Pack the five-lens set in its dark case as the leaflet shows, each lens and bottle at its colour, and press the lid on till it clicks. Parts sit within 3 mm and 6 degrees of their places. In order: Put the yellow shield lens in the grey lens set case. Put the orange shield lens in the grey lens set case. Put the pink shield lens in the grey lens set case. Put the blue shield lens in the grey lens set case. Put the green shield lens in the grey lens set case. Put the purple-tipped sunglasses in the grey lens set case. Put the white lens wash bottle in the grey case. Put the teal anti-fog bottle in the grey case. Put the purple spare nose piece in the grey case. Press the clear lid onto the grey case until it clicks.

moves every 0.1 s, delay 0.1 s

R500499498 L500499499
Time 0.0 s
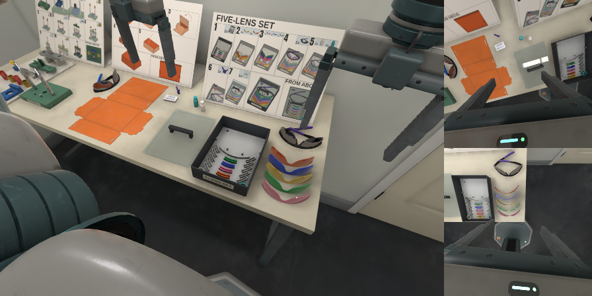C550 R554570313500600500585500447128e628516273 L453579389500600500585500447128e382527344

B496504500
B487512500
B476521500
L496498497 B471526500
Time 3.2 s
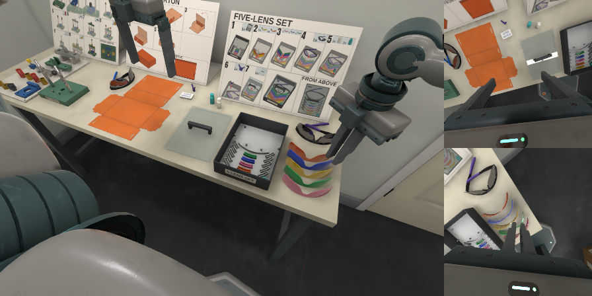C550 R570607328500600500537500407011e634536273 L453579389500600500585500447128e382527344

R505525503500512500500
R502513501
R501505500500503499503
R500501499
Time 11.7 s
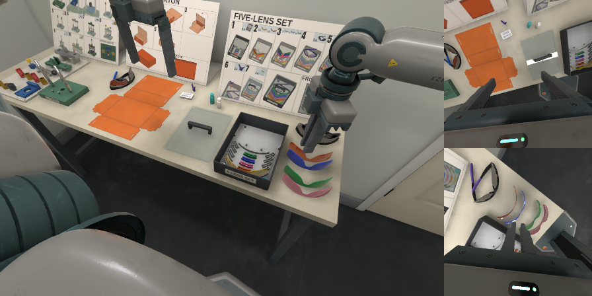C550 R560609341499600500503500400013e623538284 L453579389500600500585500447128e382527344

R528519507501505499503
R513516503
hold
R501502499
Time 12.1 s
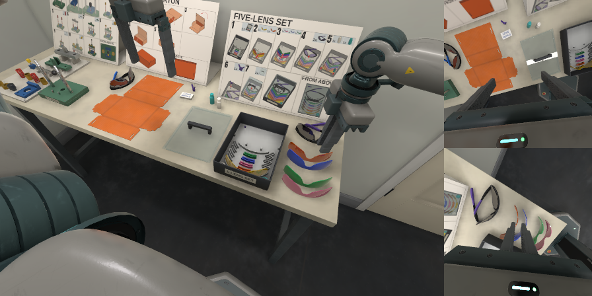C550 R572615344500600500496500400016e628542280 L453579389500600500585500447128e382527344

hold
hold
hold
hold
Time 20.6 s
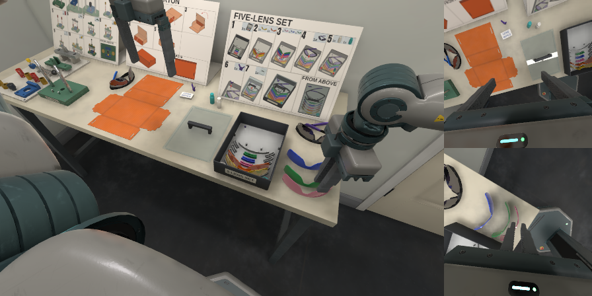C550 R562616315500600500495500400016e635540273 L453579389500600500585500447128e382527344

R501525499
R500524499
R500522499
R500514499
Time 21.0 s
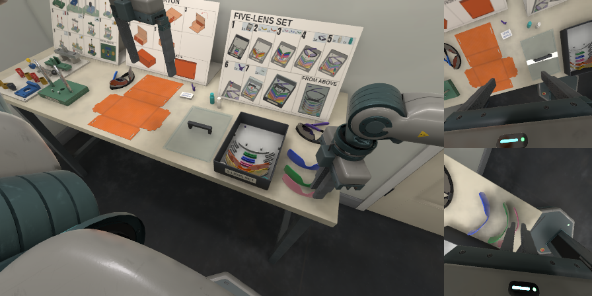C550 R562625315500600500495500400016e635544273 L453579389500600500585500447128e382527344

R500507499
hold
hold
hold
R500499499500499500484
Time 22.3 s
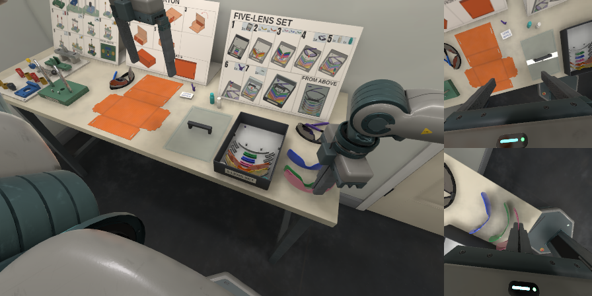C550 R562620316500600500496500400002e635543273 L453579389500600500585500447128e382527344

R479450511e481466514
R464466520500502500500
R453483528500502500500
R446496532500503500500
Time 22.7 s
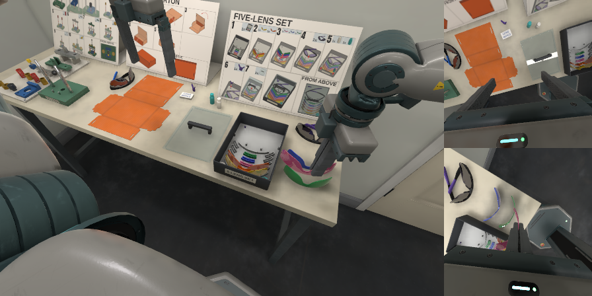C550 R554605320500600500495500400002e630532277 L453579389500600500585500447128e382527344

R444502534
R444504534501503500500
R444506534501503500500
R452511528
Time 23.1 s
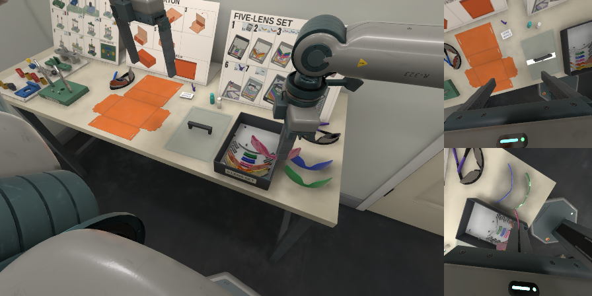C550 R536605332500600499492499400002e613532291 L453579389500600500585500447128e382527344

R467518519501502500500
R483519510
R494513503502501501500
hold
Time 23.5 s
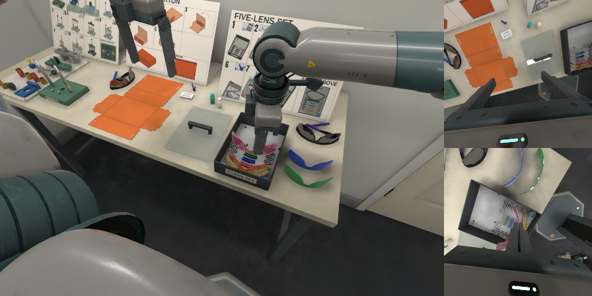C550 R525611338501600499489499401002e600535299 L453579389500600500585500447128e383527344

hold
hold
hold
R501510499499500497500
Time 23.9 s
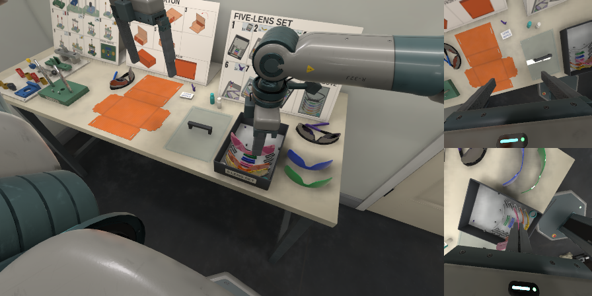C550 R524612339500600500489500401002e599537299 L453579389500600500585500447128e382527344

R501520499498499495500
R501528499
R500527499499499497500
R500522499
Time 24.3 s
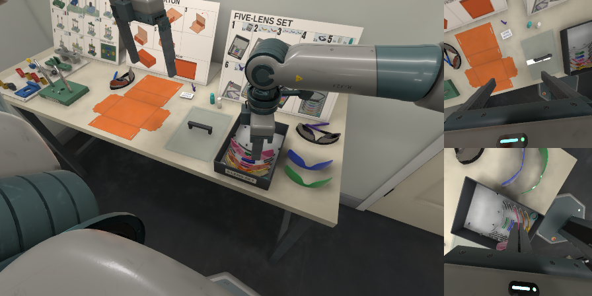C550 R525619339504600498490499401002e597539301 L453579389500600500585500447128e383527344

R500515499500500500500
R500510499500502501500
R499508499501503501500
R499507499502503503500
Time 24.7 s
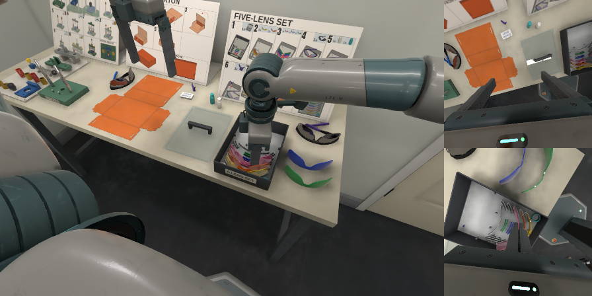C550 R524624339505600498489498401002e596543302 L453579389500600500585500447128e382527344

R500507498502500505500
R501505498
hold
hold
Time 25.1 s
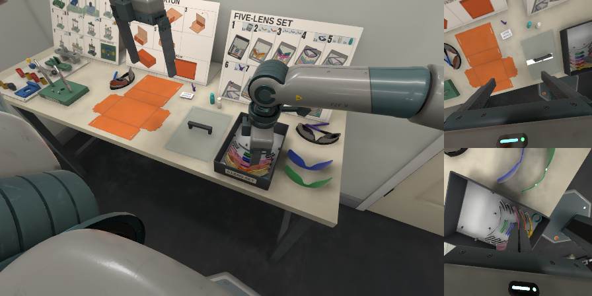C550 R524627339500600500488500401002e599546301 L453579389500600500585500447128e382527344

R500500499500500500500
Re500499500
hold
hold
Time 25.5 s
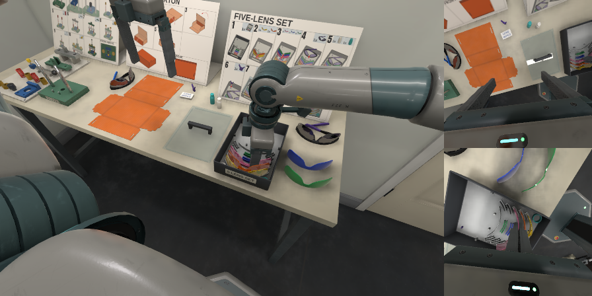C550 R524627339500600500488500401002e599546300 L453580389500600500585500447128e382527344

hold
R500500499500500500510
R500500499500500500507
hold
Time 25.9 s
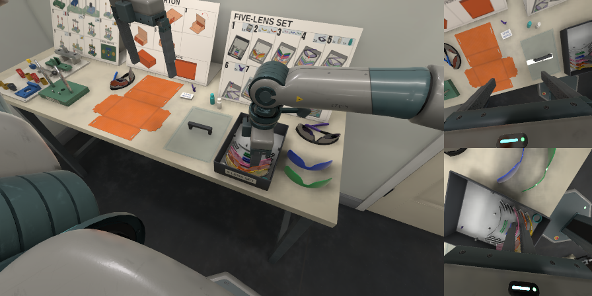C550 R524627339500600500488500401011e599546300 L453580389500600500585500447128e382527344

R501499498
R501492499
R501480499
R502465499
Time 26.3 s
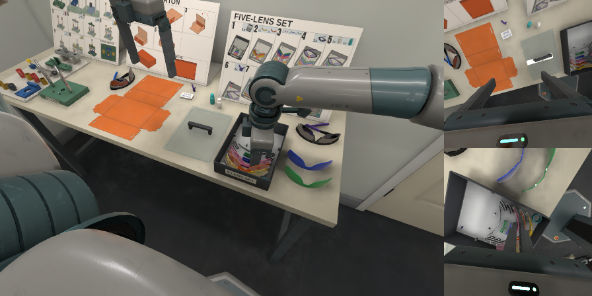C550 R524626339500600500488500401008e599545300 L453580389500600500585500447128e382527344

R504451499
R515451498
R532462497500499500500
R549479497500498500503
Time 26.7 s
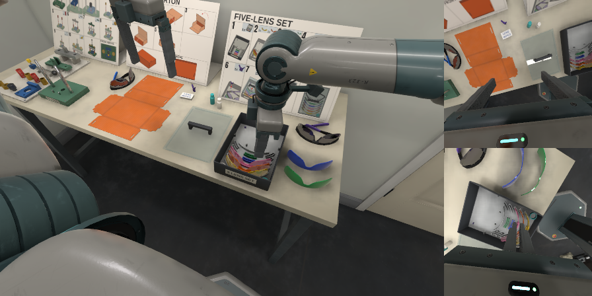C550 R527612339500600500488500401008e601537299 L453580389500600500585500447128e383527344

R561492497500497500500
R564500497500497500504
R565503496500497500500
R564505496500497499500
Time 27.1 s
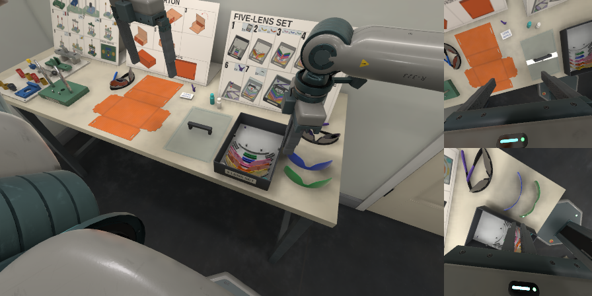C550 R547609338500600501492500400013e614535290 L453580389500600500585500447128e382527344

R563506496499497499500e536505470
R552511497
R536517498500498500500
R518517498500499500503
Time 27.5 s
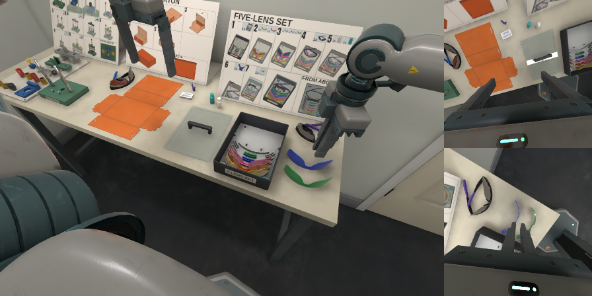C550 R566611337500600500495500400013e627537280 L453579389500600500585500447128e382527344

R507512498
R502505499
hold
R500499499500500500503
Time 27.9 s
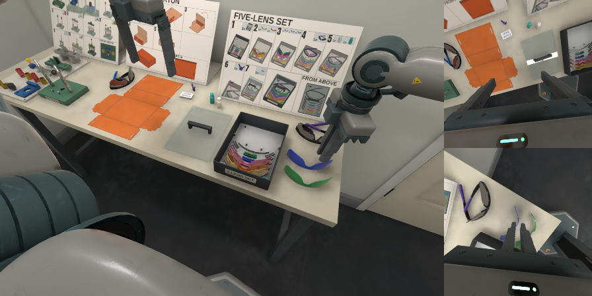C550 R569615337500600500495500400013e630540278 L453579389500600500585500447128e382527344

R500499498500500500503
hold
hold
R501499499
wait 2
R500507499
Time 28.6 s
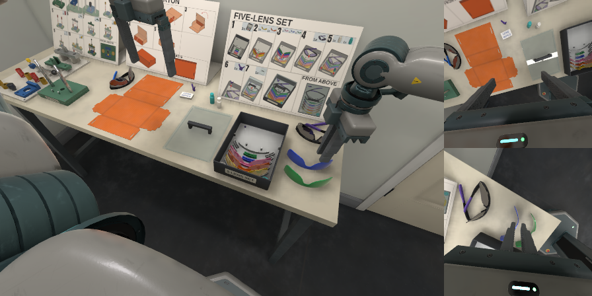C550 R570615337500600500495500400016e630540278 L453579389500600500585500447128e382527344

R500515499
R500523499
R500525499501499500500
R500525499
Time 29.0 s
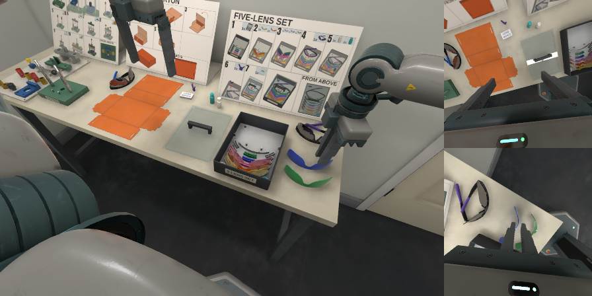C550 R570619337500600499495499400016e630542278 L453579389500600500585500447128e382527344

R500522499
R501514499
hold
hold
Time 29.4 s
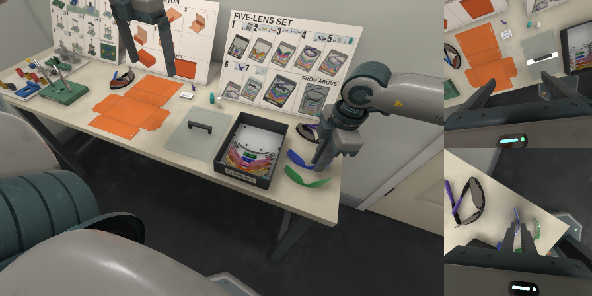C550 R570627337500600500496500400016e630547279 L453579389500600500585500447128e382527344

hold
R500499499500500500484
hold
hold
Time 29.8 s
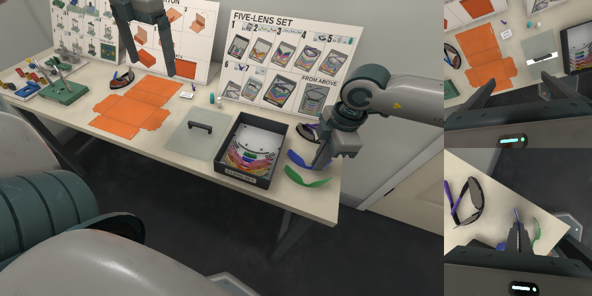C550 R570628337500600500496500400002e630548279 L453579389500600500585500447128e382527344

hold
R500497498
R500486498
R500472499
R500454499
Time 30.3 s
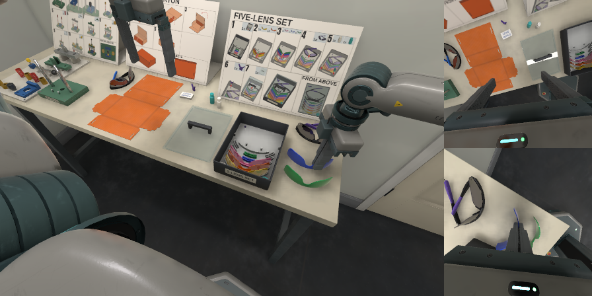C550 R569625337500600500496500400002e630547279 L453579389500600500585500447128e382527344

R498444499e496465499
R485446501500501500500e488465506
R469456503500502500500e478473516
R451475505e467485527
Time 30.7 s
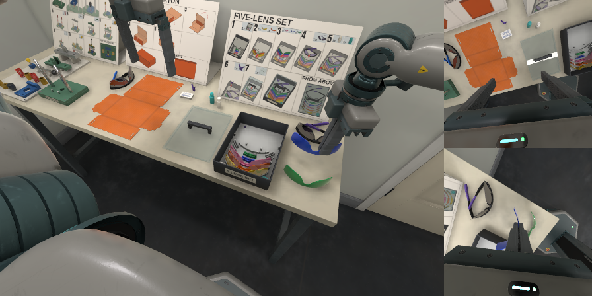C550 R567608338500600500496500400002e629537278 L453579389500600500585500447128e382527344

R441490506500503500500e459493533
R436500507500503500500
R435503507500503500500
R435505507500503500500
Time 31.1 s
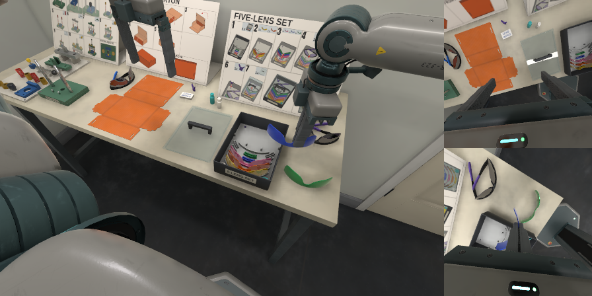C550 R548605340500600500492500400002e617532288 L453579389500600500585500447128e382527344

R438508506
R454514505501502501500
R472519503501502501500
R488516500
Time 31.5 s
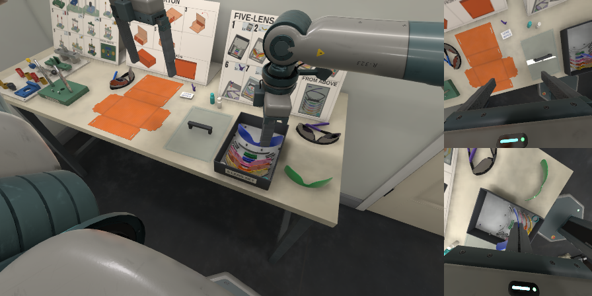C550 R529608343501600499490500401002e601534298 L453579389500600500585500447128e383527344

hold
hold
hold
R500499499
